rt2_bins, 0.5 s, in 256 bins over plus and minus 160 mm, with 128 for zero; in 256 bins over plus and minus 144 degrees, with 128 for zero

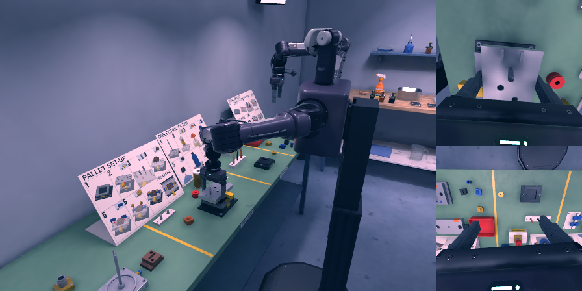R 334 -388 379, 0 0 -100, 0 100 0, 110. L 442 228 71, 1 0 -100, 100 -10 0, 90. Base. Camera -54 1191 766, 40 -83 -39, -90 -43 -2

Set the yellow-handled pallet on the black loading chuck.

0 128 128 128 128 128 128 0 122 132 127 128 128 128 79 128 128 128
